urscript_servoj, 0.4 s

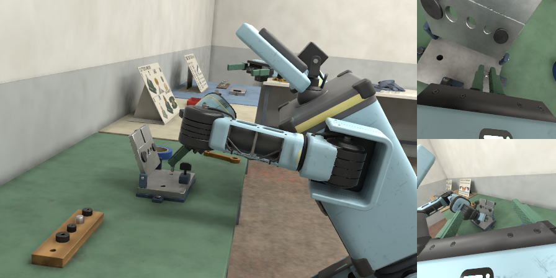R joints 123 115 -52 135 -24 34 -37, 363 -312 345, 68 73 -7, 73 -68 4, 110. L joints 132 2 -92 101 -122 99 106, 532 -51 68, 64 12 -76, 17 -98 0, 13. Torso joints 285. Base. Camera 264 1355 473, 11 -97 -22, -99 -14 9
servoj([2.1480, 2.0123, -0.9130, 2.3644, -0.4133, 0.6008, -0.6390]) # right
rq_move(0) # right
servoj([2.3026, 0.0342, -1.6107, 1.7578, -2.1219, 1.7341, 1.8536]) # left
rq_move(225) # left
set_torso([0.285])
set_base([0.000, 0.000, 0.0000])

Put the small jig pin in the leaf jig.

servoj([2.2875, 0.0362, -1.6251, 1.7533, -2.1396, 1.7207, 1.8555]) # left
rq_move(255) # left
